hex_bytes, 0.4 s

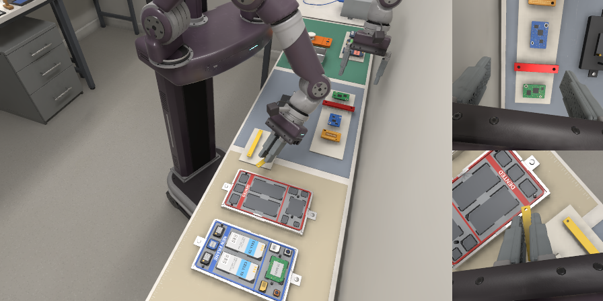R 110 631 553, -48 81 -33, -61 -5 79, 12. L 406 537 800, -11 97 -23, -88 2 48, 94. Camera 1550, 0 74 67, 100 0 0

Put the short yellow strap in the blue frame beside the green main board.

A7647298795D89C68BE758047FD803800800800000
